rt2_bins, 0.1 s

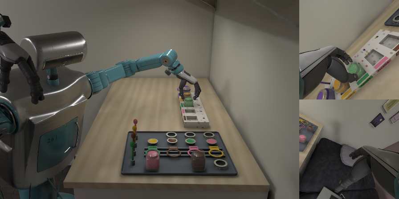R 445 -314 360, 0 0 -100, 100 0 0, 96, tips 15 -12 123, 21 106 124, 4 106 125. L 526 560 78, 1 0 -100, -92 -38 -1, 44, tips 15 -18 125, 24 -76 125, 7 -76 125. Base. Camera 984 -692 566, -45 82 -36, 88 48 0

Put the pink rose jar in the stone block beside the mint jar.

0 128 128 128 128 128 128 0 128 128 128 128 128 128 128 128 128 128 128 128 128 128 128 117 128 128 128 128 128 128 128 128 128 128 128 128
